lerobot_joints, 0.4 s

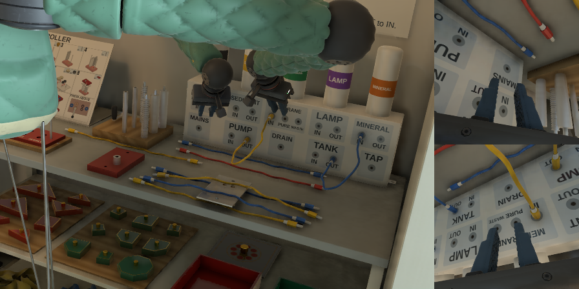R joints 88 29 -109 100 43 -51 73, 872 11 1038, 60 23 -77, -36 93 0, 22. L joints 92 30 -123 108 -120 93 -29, 734 197 982, 25 59 -77, -92 40 0, 23. Torso joints 862. Base. Camera -172 -1197 1535, 53 77 -37, 84 -53 9
{"right_j1.pos": 87.6, "right_j2.pos": 28.9, "right_j3.pos": -109.3, "right_j4.pos": 100.1, "right_j5.pos": 43.0, "right_j6.pos": -50.7, "right_j7.pos": 72.7, "right_grip.pos": 20, "left_j1.pos": 92.4, "left_j2.pos": 30.0, "left_j3.pos": -123.0, "left_j4.pos": 107.6, "left_j5.pos": -120.0, "left_j6.pos": 93.5, "left_j7.pos": -28.6, "left_grip.pos": 21, "t1.pos": 861.6, "forward.pos": 0.0, "left.pos": 0.0, "turn_left.pos": 0.0}

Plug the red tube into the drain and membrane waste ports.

{"right_j1.pos": 87.7, "right_j2.pos": 29.7, "right_j3.pos": -108.7, "right_j4.pos": 101.7, "right_j5.pos": 40.9, "right_j6.pos": -56.8, "right_j7.pos": 79.9, "right_grip.pos": 20, "left_j1.pos": 88.7, "left_j2.pos": 30.2, "left_j3.pos": -120.2, "left_j4.pos": 103.7, "left_j5.pos": -112.4, "left_j6.pos": 98.2, "left_j7.pos": -17.2, "left_grip.pos": 21, "t1.pos": 862.0, "forward.pos": 0.0, "left.pos": 0.0, "turn_left.pos": 0.0}
